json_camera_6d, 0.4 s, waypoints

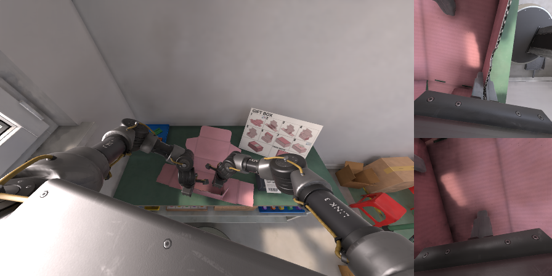R 43 271 846, -27 56 79, 24 -75 62, 0. L -89 298 789, 1 62 79, -26 76 -60, 3. Base. Camera 1625, 0 -63 -78
{"right": {"position": [0.043, 0.271, 0.846], "rotation": [-0.933, -0.353, -0.065, 0.241, -0.751, 0.615], "gripper": 0.000}, "left": {"position": [-0.089, 0.298, 0.789], "rotation": [0.967, 0.196, -0.164, -0.256, 0.762, -0.595], "gripper": 0.003}, "base": [0.000, 0.000, 0.000]}

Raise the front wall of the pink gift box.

{"right": {"position": [0.044, 0.276, 0.855], "rotation": [-0.933, -0.354, -0.064, 0.242, -0.751, 0.614], "gripper": 0.000}, "left": {"position": [-0.089, 0.297, 0.790], "rotation": [0.966, 0.200, -0.166, -0.260, 0.750, -0.608], "gripper": 0.026}, "base": [0.000, 0.000, 0.001]}
